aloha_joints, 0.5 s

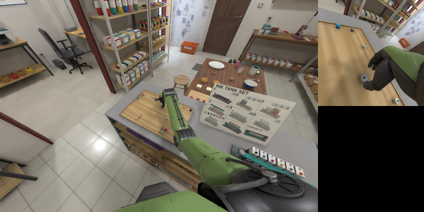R joints 38 1 63 -64 1, 691 -167 53, 0 0 -100, 100 -3 0, 42, tips 15 19 125, 24 75 125, 6 75 125, -10 40 66. Torso joints 790. Base. Camera 127 -17 683, 65 -14 -75, -21 -98 0
[0.662, 0.019, 1.100, -1.113, 0.023, 0.43, 0.015, 0.019, 0.125, 0.024, 0.075, 0.125, 0.006, 0.075, 0.125, -0.010, 0.040, 0.066, 0.790, 0.000, 0.000, 0.000]

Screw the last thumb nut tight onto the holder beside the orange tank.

[0.659, 0.015, 1.046, -1.058, 0.023, 0.34, 0.015, 0.024, 0.125, 0.024, 0.071, 0.125, 0.006, 0.072, 0.125, -0.010, 0.041, 0.065, 0.790, 0.000, 0.000, 0.000]
